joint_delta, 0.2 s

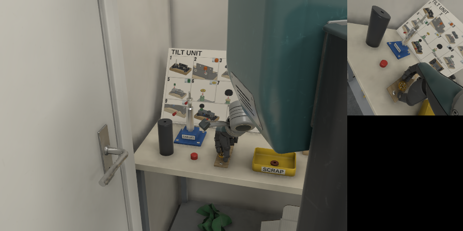R joints 41 27 -83 94 5 -67 82, 502 -4 31, 3 1 -100, 100 0 3, 36, tips 15 21 125, 23 72 126, 6 73 126, -10 40 66, -22 40 59. Torso joints 842. Base. Camera -420 279 666, 88 -12 -46, -16 -99 -4

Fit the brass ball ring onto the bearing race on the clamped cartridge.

R500499500500500499500495t500504500i500496500m500497500r500500500l500500500 B500500500
